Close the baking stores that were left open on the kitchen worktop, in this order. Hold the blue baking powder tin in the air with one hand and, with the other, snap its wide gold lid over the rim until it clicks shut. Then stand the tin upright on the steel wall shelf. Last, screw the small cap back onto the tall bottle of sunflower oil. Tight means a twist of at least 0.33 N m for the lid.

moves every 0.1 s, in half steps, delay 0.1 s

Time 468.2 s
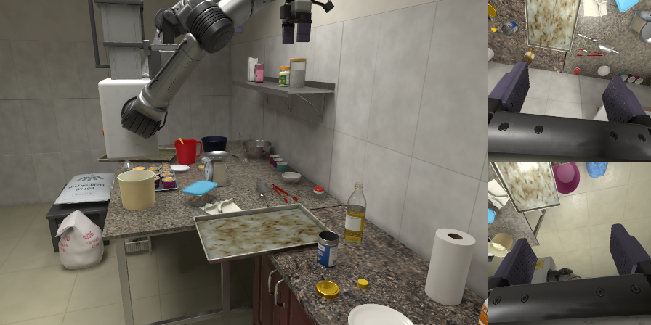C517 R541483515500600500530500405094e480476478 L491469615500600500470500595094e419456635

hold
B502500496
B508500487
B516500474
B524500461
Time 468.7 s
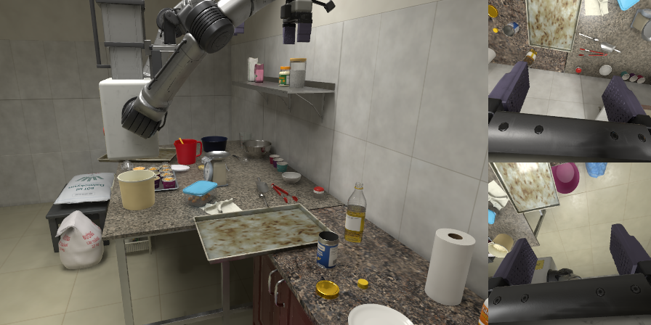C517 R542483511500600500526500403094e480476476 L496469612500600500474500597094e425456634

B531501449
B537503439
B542505431
B545507426
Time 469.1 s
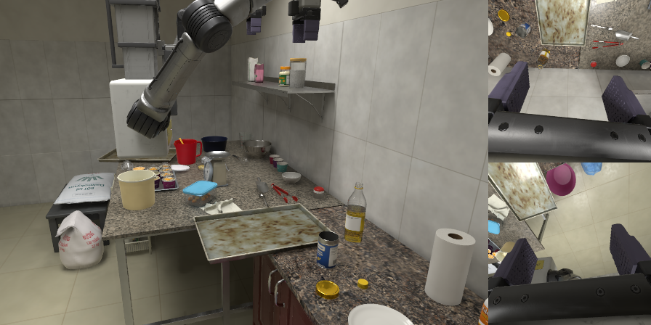C517 R546483494500600500512500401094e479476470 L514469601500600500488500599094e443456634

B547509424
B547512423
B544515425
B540516429
